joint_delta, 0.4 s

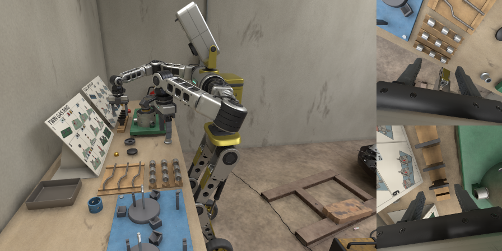R joints 96 34 -106 74 -81 80 -51, 541 -213 98, 0 0 -100, -100 1 0, 62. L joints 92 84 -72 133 -76 104 -112, 290 310 205, 0 0 -100, 28 -96 0, 71. Torso joints 429. Base. Camera 321 1098 571, -14 -91 -40, -99 15 1

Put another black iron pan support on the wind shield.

R485498497498492485501500 B500500500
